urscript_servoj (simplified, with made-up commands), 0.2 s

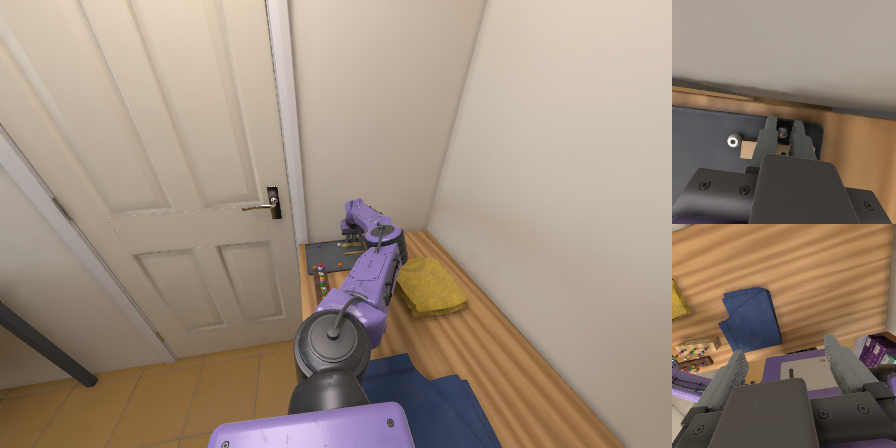R joints 148 2 83 62 88 145 -170, 355 47 496, 0 0 -100, 0 -100 0, 94. L joints 88 53 -68 46 96 -62 10, 210 897 22, -1 37 -93, 100 3 0, 19. Torso joints 699. Base. Head 84 33. Camera 59 90 635, 9 83 -55, 99 -10 0
right: servoj([2.5880, 0.0371, 1.4504, 1.0881, 1.5309, 2.5351, -2.9696])
right: rq_move(0)
left: servoj([1.5307, 0.9196, -1.1914, 0.7984, 1.6768, -1.0847, 0.1800])
left: rq_move(204)
set_torso([0.699])
set_base([0.000, 0.000, 0.0000])
set_head([1.4659, 0.5769])

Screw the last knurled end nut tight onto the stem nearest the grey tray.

right: servoj([2.5883, 0.0359, 1.4500, 1.0870, 1.5308, 2.5357, -2.9701])
left: servoj([1.5290, 0.9252, -1.1900, 0.7911, 1.6754, -1.0870, 0.1827])
left: rq_move(236)
set_base([0.000, 0.000, -0.0004])
